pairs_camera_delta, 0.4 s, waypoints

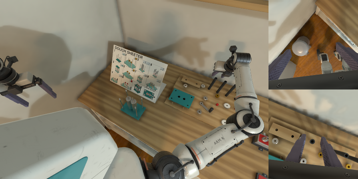R 531 -93 856, 21 16 96, 95 21 -24, 42. L -467 50 672, 10 54 84, 95 -30 8, 128. Base. Camera 890, -10 -54 -84

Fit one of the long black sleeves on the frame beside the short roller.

R: position x=+5 y=+30 z=+48 rotation rx=-0.2 ry=-0.2 rz=-0.4 grip=-10 | L: position x=+0 y=+0 z=+0 | base forward=+0 left=+0 turn_left=+0.0
